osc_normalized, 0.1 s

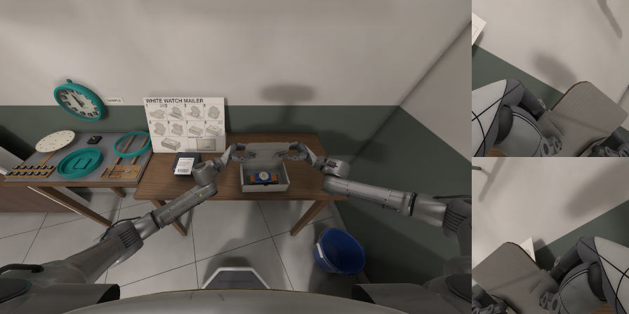R 610 -206 952, -2 97 -25, 95 10 31, 1, tips 18 44 132, 23 62 135, 6 61 134, -11 60 132. L 606 -75 953, 3 -97 -25, -95 5 -30, 3, tips 18 -43 132, 22 -63 134, 6 -62 133, -11 -61 131. Base. Head 0 49. Camera 130 -1 1479, 66 0 -75, 0 -100 0

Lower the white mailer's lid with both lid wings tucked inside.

[-0.029, -0.001, -0.015, -0.012, -0.102, 0.017, 1.00, 0.000, 0.000, 0.000, 0.000, 0.000, 0.000, 0.000, 0.000, 0.000, 0.000, 0.000, 0.000, -0.031, -0.001, -0.014, 0.009, -0.102, -0.023, 1.00, 0.000, 0.000, 0.000, 0.000, 0.000, 0.000, 0.000, 0.000, 0.000, 0.000, 0.000, 0.000, 0.000, 0.000, 0.000, 0.000, 0.000]
